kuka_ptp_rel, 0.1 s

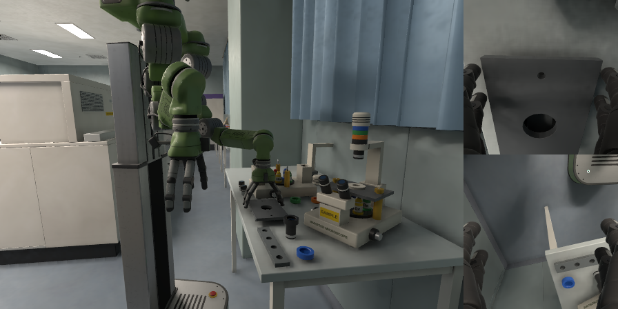R joints 59 -52 86 76 124 143 -25, 232 -447 1006, 0 0 -100, 0 100 0, 126, tips 18 -74 147, 18 74 147, -18 74 147, -18 -74 147. L joints -35 -12 44 56 145 108 14, 404 -26 829, 0 0 -100, 97 24 0, 126, tips 18 74 147, 18 -74 147, -18 -74 147, -18 74 147. Torso joints 823. Base. Camera 410 -980 1195, -14 98 -17, 99 14 -2

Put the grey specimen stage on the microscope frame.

L: GRIP(122.1)
L: SET_thumb({thumb_x 0.0, thumb_y -4.9, thumb_z 0.0})
L: SET_index({index_x 0.0, index_y 4.1, index_z 0.0})
L: SET_middle({middle_x 0.0, middle_y 5.9, middle_z -0.1})
L: SET_ring({ring_x 0.0, ring_y -4.9, ring_z -0.1})
